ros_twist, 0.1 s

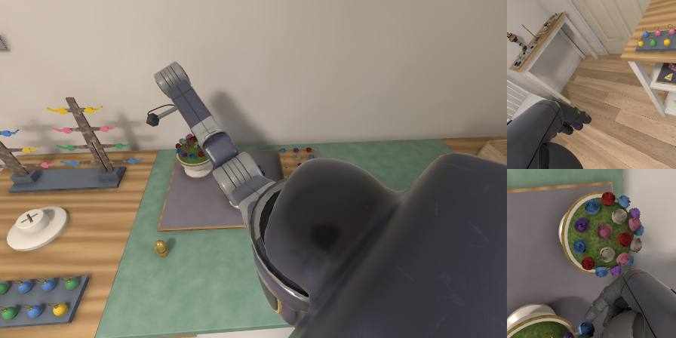R 470 -534 162, -71 -4 -70, 63 -48 -61, 6, tips 15 31 124, 16 61 125, 6 44 71, -10 40 63, -22 40 57. L 423 443 294, 0 0 -100, -100 0 0, 96, tips 15 12 123, 21 -106 124, 4 -106 125, -13 -107 122, -28 -104 102. Base. Head -60 43. Camera 75 -71 637, 36 -63 -68, -87 -50 0

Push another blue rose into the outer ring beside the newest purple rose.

right_twist: {linear: {x: -0.056, y: 0.038, z: -0.060}, angular: {x: 0.02, y: 0.17, z: -0.01}}
right_gripper: {position: 0.000}
right_thumb: {thumb_x: 0.000, thumb_y: 0.000, thumb_z: 0.000}
right_index: {index_x: 0.000, index_y: 0.000, index_z: 0.000}
right_middle: {middle_x: 0.000, middle_y: 0.000, middle_z: 0.000}
right_ring: {ring_x: 0.000, ring_y: 0.000, ring_z: 0.000}
right_little: {little_x: 0.000, little_y: 0.000, little_z: 0.000}
left_twist: {linear: {x: 0.000, y: 0.000, z: 0.000}, angular: {x: 0.00, y: 0.00, z: 0.00}}
left_gripper: {position: 0.096}
left_thumb: {thumb_x: 0.000, thumb_y: 0.000, thumb_z: 0.000}
left_index: {index_x: 0.000, index_y: 0.000, index_z: 0.000}
left_middle: {middle_x: 0.000, middle_y: 0.000, middle_z: 0.000}
left_ring: {ring_x: 0.000, ring_y: 0.000, ring_z: 0.000}
left_little: {little_x: 0.000, little_y: 0.000, little_z: 0.000}
cmd_vel: {linear: {x: 0.000, y: 0.000}, angular: {z: 0.00}}
head: {pan: 0.00, tilt: 0.00}
